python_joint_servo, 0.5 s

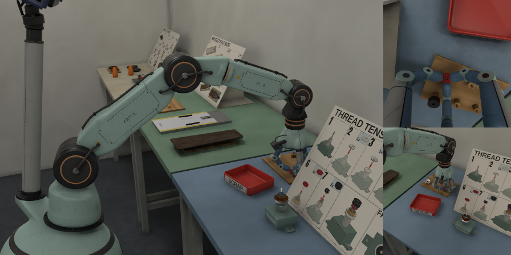R joints 27 38 64 5 69 -90, 537 -276 24, -1 0 -100, 47 88 0, 16, tips 0 -18 132, 13 7 132, -13 7 133. Torso joints 155. Base. Camera -444 -1064 661, 56 74 -36, 79 -62 -5
arm.servo_j([0.473, 0.670, 1.109, 0.095, 1.198, -1.579])
arm.gripper.move(0.016)
arm.move_thumb(0.000, -0.018, 0.132)
arm.move_index(0.013, 0.007, 0.132)
arm.move_middle(-0.013, 0.007, 0.133)
torso.move(0.155)
base.move(0.000, 0.000, 0.000)

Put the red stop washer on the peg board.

arm.servo_j([0.473, 0.670, 1.114, 0.095, 1.193, -1.579])
arm.gripper.move(0.014)
arm.move_middle(-0.013, 0.007, 0.132)
